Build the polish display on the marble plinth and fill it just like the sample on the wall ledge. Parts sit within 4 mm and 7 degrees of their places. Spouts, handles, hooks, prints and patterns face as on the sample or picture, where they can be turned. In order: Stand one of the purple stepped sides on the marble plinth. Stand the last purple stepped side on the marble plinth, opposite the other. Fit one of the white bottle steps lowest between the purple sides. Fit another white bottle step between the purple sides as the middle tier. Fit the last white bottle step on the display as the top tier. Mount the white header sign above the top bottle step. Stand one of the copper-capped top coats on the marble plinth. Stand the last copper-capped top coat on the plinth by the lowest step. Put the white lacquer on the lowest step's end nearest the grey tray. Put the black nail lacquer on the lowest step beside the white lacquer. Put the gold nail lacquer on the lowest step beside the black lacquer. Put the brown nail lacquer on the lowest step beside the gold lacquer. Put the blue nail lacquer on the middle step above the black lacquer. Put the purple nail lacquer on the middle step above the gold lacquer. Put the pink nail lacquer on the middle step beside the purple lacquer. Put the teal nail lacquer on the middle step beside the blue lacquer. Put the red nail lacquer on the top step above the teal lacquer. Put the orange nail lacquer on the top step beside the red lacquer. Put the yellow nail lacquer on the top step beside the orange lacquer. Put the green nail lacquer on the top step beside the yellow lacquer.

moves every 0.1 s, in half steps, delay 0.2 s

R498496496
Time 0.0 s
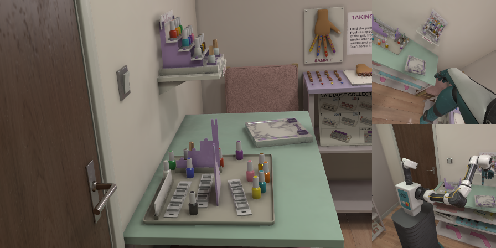C518 R690535695500600500407500538096t515488623i521606624m504606625r487607622l472604602e758538645

hold
Ri501500500r500489501l500498501
R499498498i502500500m501500500r500458494l502476507
Rm502500500r502437467l506446496
Rm502500500r503451448l507440468
Ri501500500l505464455
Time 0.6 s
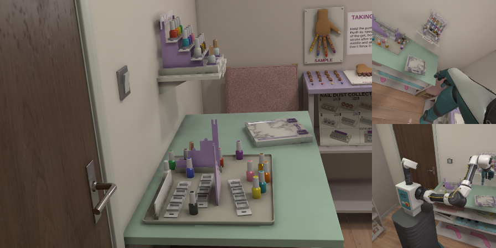C518 R690535695500600500407500538096t515488623i523605624m505606625r488560612l475574609e758538646

Rl501491466
Rl500501485
Rt500501500i500499500m500499500r500501495l500501494
Rt500512501i500485501m500488500
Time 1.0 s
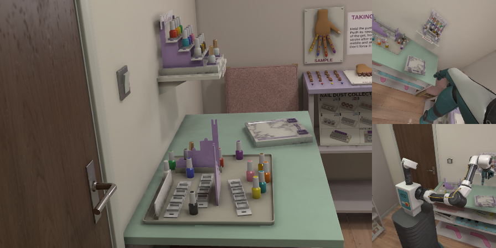C518 R690535695500600500407500538096t515488623i524605624m506606625r490539570l479539562e758538646

R499500498i500485501
Rt500514501i500488500m500488500
Rt500512500i500489500m500488500
Rt500513500i500488500m500488500
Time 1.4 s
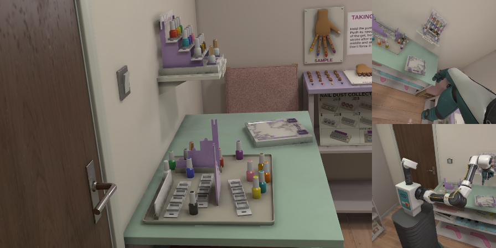C518 R690536695500600500407500537076t515501624i524590625m506594625r490540566l479539560e757540646

Rt500513500i500488500m500488500
Rt500511500i500488500m500488500
Rt500510500i500488500m500488500
Rt500509500i500495500m500488500
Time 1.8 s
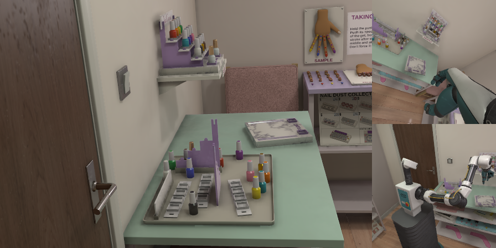C518 R690536695500600500407500538044t515517625i524575626m506578625r490540566l479539560e757540646

R498496496t500509500i500495500m500495500
R497494495t500503500m500495500
Ri500499500m500499500
Rt500507498i500496499m500495498r500500499l500500499
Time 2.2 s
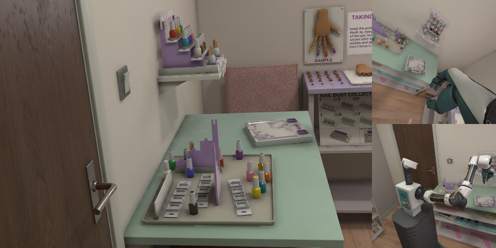C518 R690536694500600500407500538025t515526625i524566626m506567626r490540566l479539560e758539646

Rt500501500i500499500m500499500r500501500l501500500
Rt500506499i500496499m500497499r500500499l500500499
Rt500499501i500501501m500501501r500500501l500500501
Ri500501500 B501498505
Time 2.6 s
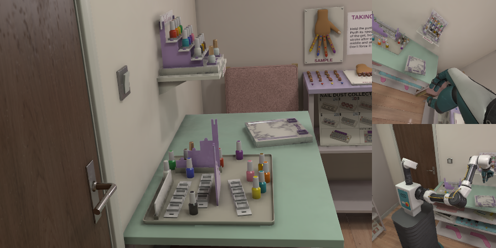C518 R690536694500600500407500538019t515529624i524564625m506564625r490540566l479539559e758539646

Ri500502500 B502494514
Rt500499500 B503488524
Rr500500499 B504484533
B505480542
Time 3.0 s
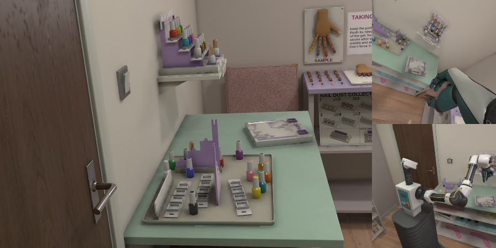C518 R683535696500600500406500533021t515529625i524565625m506565625r490540567l479539560e754539650

B506477550
B508473557
B509470565
B510467571
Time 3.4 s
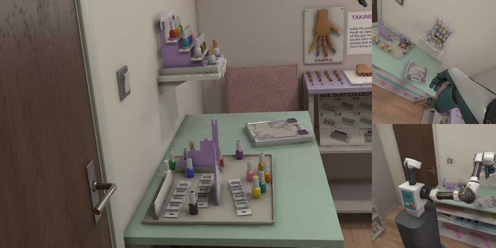C518 R664535701500600500402500521022t515528624i524565625m506565625r490540566l479539560e738539665

B511465576
B512463579
B512462583
B512461586
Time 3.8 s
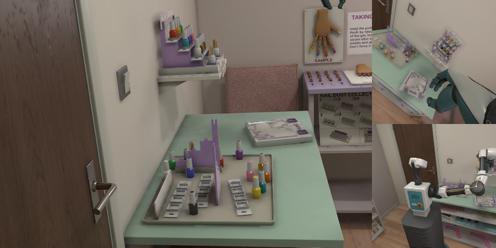C518 R629536702500600500400500500022t515528624i524565625m506565625r490540566l479539560e709539683

B513460587
B513460585
B512461584
B512463582
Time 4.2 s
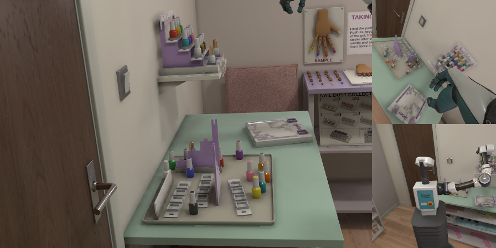C518 R590535694500600500403500475022t515528624i524565625m506565625r490540566l479539560e672539695

B511464579
B511465574
B509468568
B509472561
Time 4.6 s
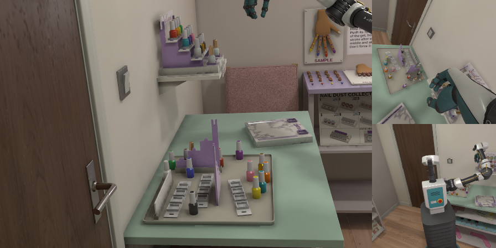C518 R556535679500600500411500454022t515528624i524565625m506565625r490540566l479539560e636539699

B507475554
B506478546
B505482538
R502496499 B504487529
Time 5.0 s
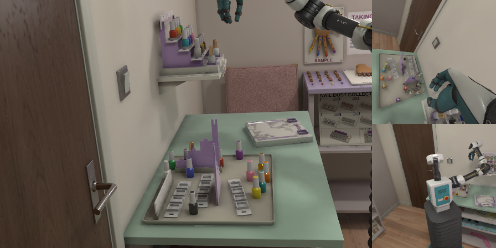C518 R534536663500600500420500440022t515528624i524565625m506565625r490540566l479539560e611539696

B502491519
B501496510
hold
hold
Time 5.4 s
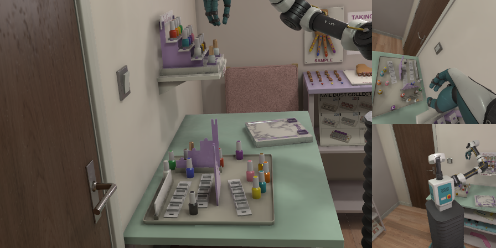C518 R527536656500600500424500435022t515528624i524565625m506565625r490540566l479539560e602538694

hold
hold
hold
hold
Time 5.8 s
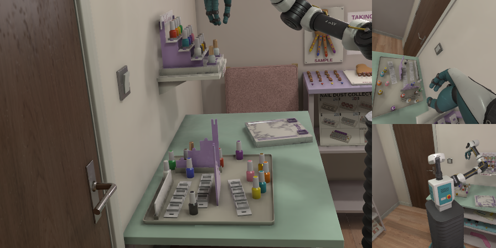C518 R527535656500600500424500435022t515528624i524565625m506565625r490540566l479539560e601539694

hold
hold
hold
R497502495500498500500
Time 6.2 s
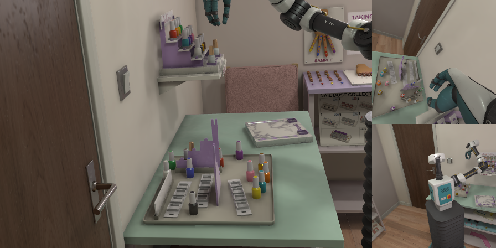C518 R527536656500600500424500435022t515528624i524565625m506565625r490540566l479539560e601539694

R490514489499494498500
R482532483501490497500
R474548473500486496500
R467564463500482496500
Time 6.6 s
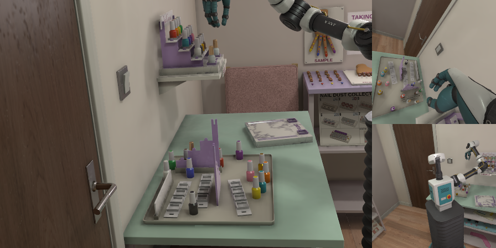C518 R525539655501600500426501433022t515528624i524565625m506565625r490540566l479539560e599541693

R464578453499478494500
R463592447499474494500e450570465
R466604439499470494500e449576459
R468614431499468494500e450584452
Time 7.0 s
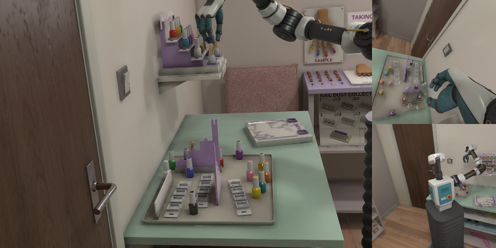C518 R519554647505600499437503423022t515528624i524565625m506565625r490540566l479539560e591551688

R475620423498468492500
R482622419496468493500
R491618419494468494500
R499614421494470494500
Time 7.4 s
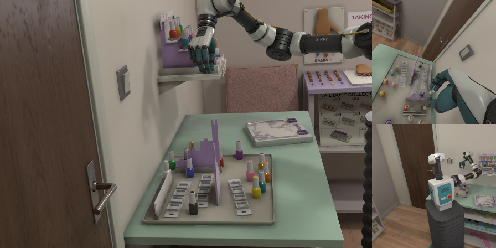C518 R513578633511599499455504411022t515528624i524565625m506565625r490540566l479539560e582568678

R507604424494472494500
R512594428495476496500
R514578436494478497500
R514562450496482497500
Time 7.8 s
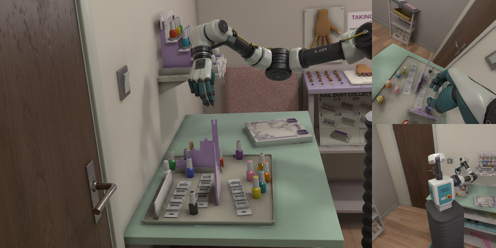C518 R513599618515599498474502404022t515528624i524565625m506565625r490540566l479539560e579583667

R513546461496486497500
R510528477497492499500
R508510489
hold
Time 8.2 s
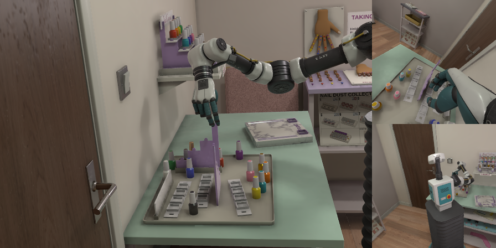C518 R515610609517598497484500401022t515528624i524565625m506565625r490540566l479539560e578590661

hold
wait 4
R504496500
hold
hold
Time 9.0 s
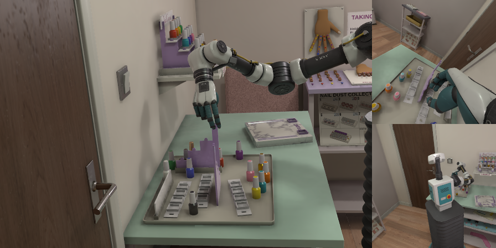C518 R516611609517598497484500401022t515528624i524565625m506565625r490540566l479539560e579591661

R483504516499500503500
R462514531500500504500
R445524554500500504500
R444530570500500504500
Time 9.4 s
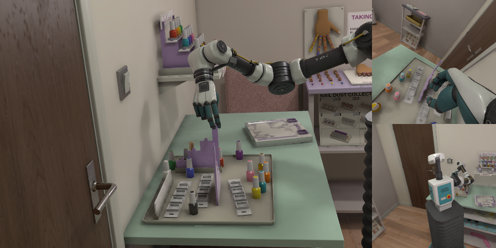C518 R513611611516599497484500401022t515528624i524565625m506565625r490540566l479539560e578590660

R455540582501500502500
R472548580
R491550561501500497500
R502544538503500496500
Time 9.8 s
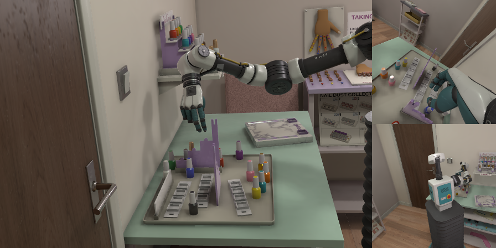C518 R503619625515599497484499401022t515528624i524565625m506565625r490540566l479539560e574587655

R506530515
R505514504502500499500
R504502500
hold
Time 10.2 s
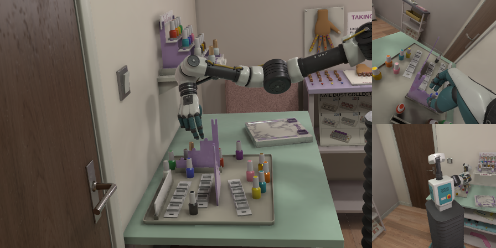C518 R502627632517598497484500401022t515528624i524565625m506565625r490540566l479539560e574587653

hold
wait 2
R506496499
hold
hold
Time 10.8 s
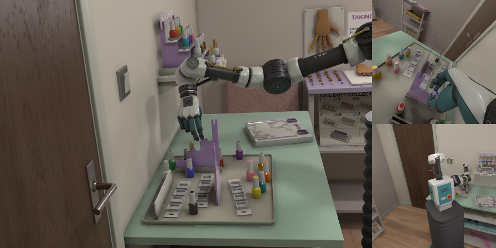C518 R502628632517598497484500401022t515528624i524565625m506565625r490540566l479539560e574587653

R506494499
hold
hold
R517506498498500501500
R527516495498502501500
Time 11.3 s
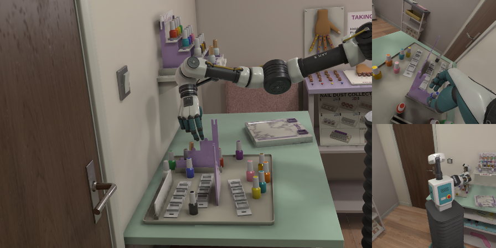C518 R502628632517598497484500401022t515528624i524565625m506565625r490540566l479539560e574587653

R525526496
R514528497
R506532499
R504530498
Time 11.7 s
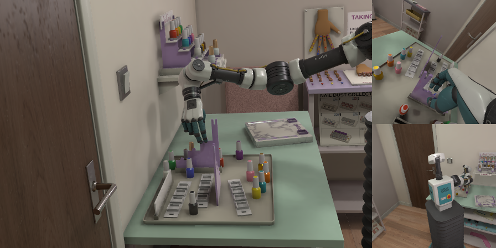C518 R505632631517599497483500401022t515528624i524565625m506565625r490540566l479539560e578591659

R504516498
R506504499
hold
hold
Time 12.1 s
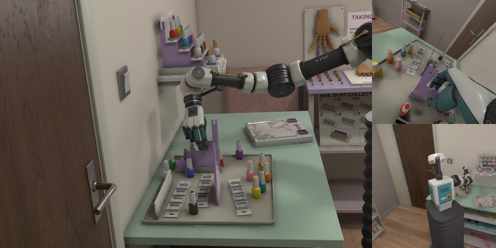C518 R505637631517598496483499402022t515528624i524565625m506565625r490540566l479539560e578592658

hold
Rt500505500i500496500m500495500
R504496498
Rt500505500i500496500m500494500
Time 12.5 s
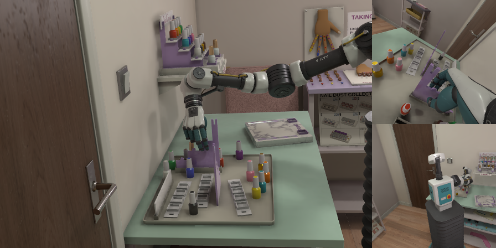C518 R505637631517598496483499401020t515529624i524564625m506564626r490540566l479539560e578592658

Rt500505500i500496500m500494500
Rt500504500i500496500m500494500
Rt500505500i500495500m500494500
Rt500505500i500495500m500494500
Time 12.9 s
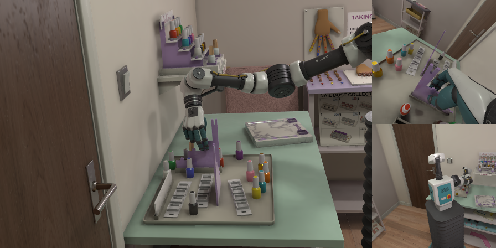C518 R505637631517598496483499401006t515536625i524559625m506556626r490540566l479539560e578592658

Rt500500499i500495500m500499499
Rt500500499i500495500
Rt500508498i499499499m500495498l500500499
Rt501515496i499498498m500493497r500500498l500500498
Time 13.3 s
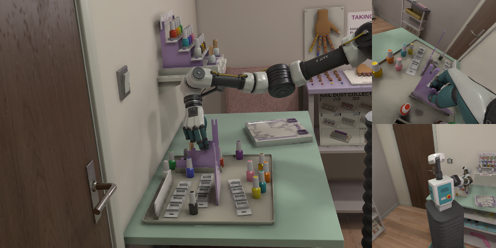C518 R505637631517598496483499401003t515536625i524554626m506554626r490540566l479539560e578592658

Rt502520494i498495497m499491496r500500497l501500497
Ri498493497m499490495r500500497
Rm499489495r500500497l501501497
Rr500500497
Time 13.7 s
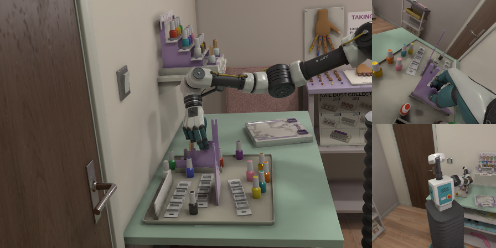C518 R505637631517598496483499401000t515539625i523554625m506554626r490540563l479539557e578592658

Rr500500497l500500498
Rr500500497l500500498
R504492500
R504478500r500501498l500501498
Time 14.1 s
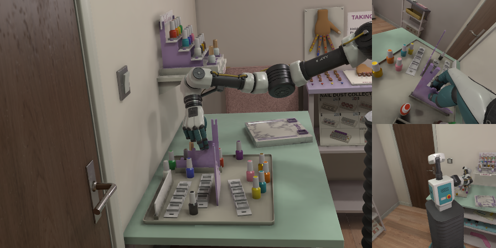C518 R505637631517598496483499401000t515539625i523554625m507554626r491540559l479540554e578592658

R504456500
R503430496501506502500
R500412491501516502500i499494498m499488494r499501499l500501499
R494410480500528500500
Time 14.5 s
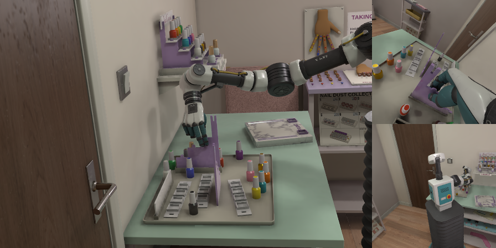C518 R505631630517599496482500402000t515539625i523554625m507554626r491541558l479541552e578590660

R492422468500536500500
R490440455498540501500i499493497r500501499l500500499
R490454451498540501500
R493466452500540500500
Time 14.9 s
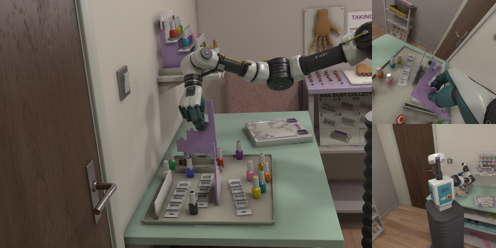C518 R503616625515599493461500408000t516539625i523555625m509552626r490542557l478542551e579587665

R498470454500542500500
R502476456500542500500
R505476461498542501500
R506478465498542501500
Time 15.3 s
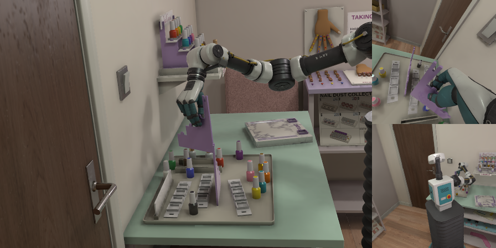C518 R501610616513599489437500422000t517539625i524555625m509552626r490542556l478541551e581589666

R508480469500542500500
R513482473500540500500
R515482476500540500500t499517493i499494498m497489493r500501500
R517480482500540500500
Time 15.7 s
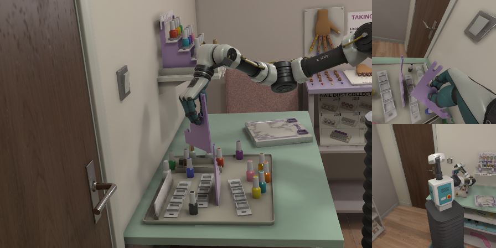C518 R502607609509599486418499443000t517539625i524555625m509552626r490542556l478541551e582592666

R518482483500538500500
R515486490500526500500
hold
hold
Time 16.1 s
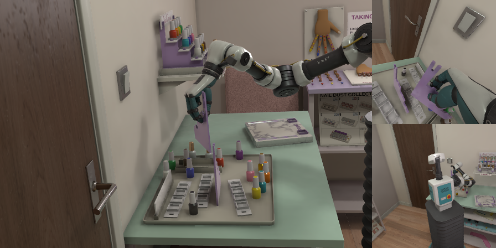C518 R505605606505599484406499465000t516538625i524555625m509552625r490543556l478541551e583595665

hold
R502496499
B500500499
B499504492
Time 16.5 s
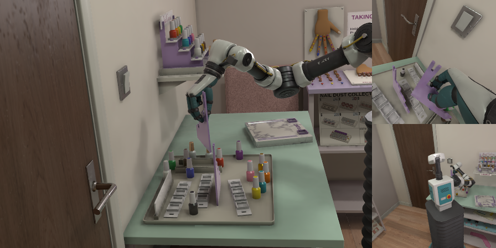C518 R505604606505599484406499466000t516538625i524555625m509552625r490543556l478541551e583595665

B497511479
Ri499495499m496488494 B496519464
B494526451
B493533439
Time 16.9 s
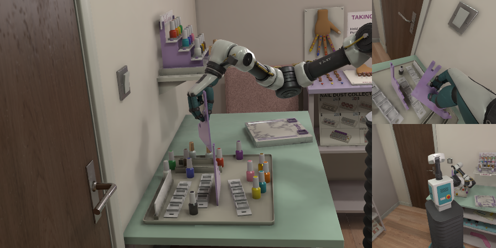C518 R508605614505599484404500471000t516539625i524555625m507552625r490543556l478541551e590595667

Rt501517494i498494497m501491495 B492537430
B492540424
B492540424
B493539426
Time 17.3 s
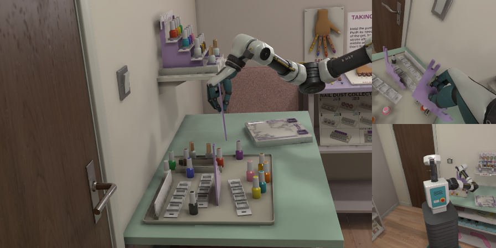C518 R527604636501599483401499490000t516539625i524555625m506552626r490543556l478541551e617595674

Rt500516494m499490494 B493537429
B494532439
B495526450
B496519463
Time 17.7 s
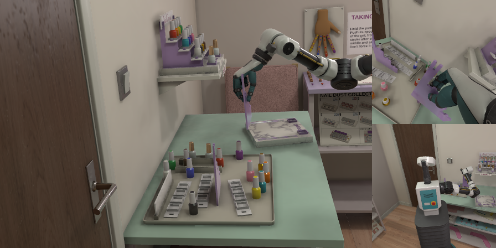C518 R550604656498599483400499510000t516539625i524555625m506552625r490543556l478541551e646595675

B497511477
hold
hold
hold
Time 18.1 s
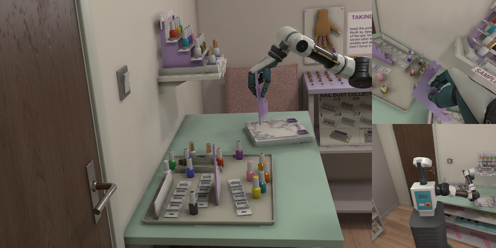C518 R560604663496599483402499517000t516539625i524555625m506552625r490543556l478541551e656595674

hold
hold
hold
hold
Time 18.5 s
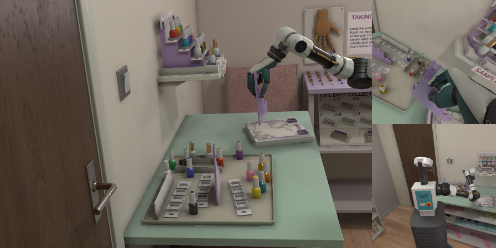C518 R559605663497599483401500517000t516539625i524555625m506552625r490543556l478541551e656595674

hold
hold
hold
hold
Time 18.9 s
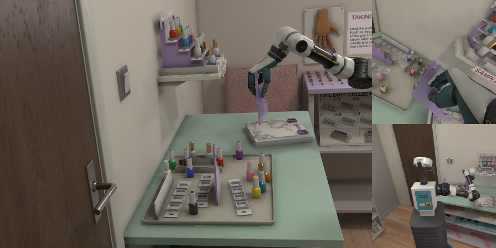C518 R559605663497599483401500517000t516539625i524555625m506552625r490543556l478541551e656595674

R503502519501514502500
R504512541503530501500
R503518562503540501500t499516494m499489494
R501520570503540501500
R499520580503542501500
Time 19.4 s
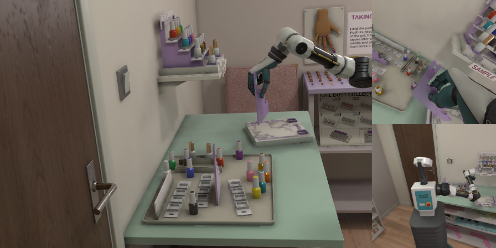C518 R559607668494599485404499529000t516539625i524555625m506552625r490543556l478541551e658595676

R497522585504542500500
R497518592504542500500
R498518596504542500500
R503516605503542501500
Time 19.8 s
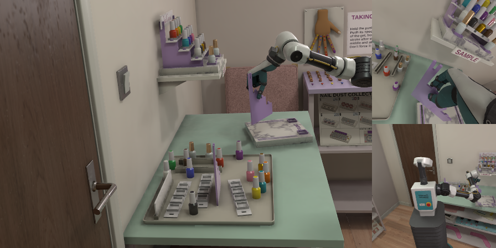C518 R558611685490599489416498555000t516539625i524555625m507552625r490543556l478541551e658596676

R507514607503542501500
R514510612504542500500
R519510612504542500500
R526512613504542498500
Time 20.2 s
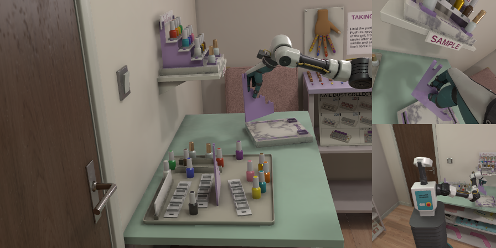C518 R558615706488599493435497576000t516539625i524555625m507552625r490543556l478541551e655595674

R533518605504540498500
R540528592504540498500
R542536580504538498500
R537538557504532498500
